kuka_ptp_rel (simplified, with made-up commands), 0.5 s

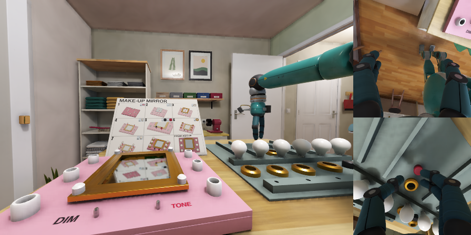R joints 91 82 -65 56 -84 92 -121, 557 -547 78, 0 1 -100, 46 -89 -1, 33, tips 0 -26 145, 12 24 147, -12 24 147. L joints 28 120 22 127 -52 92 -40, 320 301 218, 0 0 -100, 0 -100 0, 126, tips 0 75 145, 12 -74 147, -12 -74 147. Torso joints 413. Base. Head -20 2. Camera 185 -31 173, 94 -34 -3, -34 -94 0

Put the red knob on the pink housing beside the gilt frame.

R: PTP_REL {A1 -1.50, A2 -2.37, A3 -0.45, A4 -5.04, A5 -0.35, A6 -1.78, A7 -3.09}
R: GRIP(32.6)
L: PTP_REL {A1 -0.08, A2 0.08, A3 0.00, A4 -0.03, A5 0.01, A6 -0.08, A7 -0.06}
